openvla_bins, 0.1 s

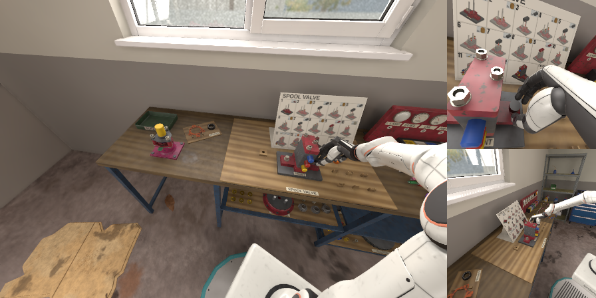R 495 54 765, -26 54 80, 52 -62 59, 33, tips 21 39 177, 34 93 178, 9 94 178, -14 57 94, -31 55 84. Base. Camera 687, 0 -69 -73

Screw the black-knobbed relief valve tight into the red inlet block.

129 128 127 127 124 124 62 128 128 128 128 128 128 128 128 128 128 128 128 128 128 128 128 128 128
